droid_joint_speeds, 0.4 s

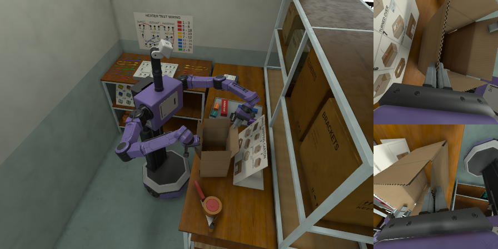R joints 98 62 104 105 -36 -100 -46, 501 -189 262, 14 47 -87, -80 -46 -38, 7. L joints 102 24 93 53 -16 -112 -164, 610 86 260, -13 -56 -82, -79 -44 43, 7. Torso joints 782. Base. Camera 927 -859 1276, -42 56 -72, 81 59 -1

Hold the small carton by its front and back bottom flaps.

[0.06, -0.14, -0.05, -0.13, 0.11, -0.18, 0.12, 1.00, 0.04, 0.12, 0.00, 0.29, -0.23, 0.20, -0.01, 1.00, 0.000, 0.000, 0.000, 0.000]
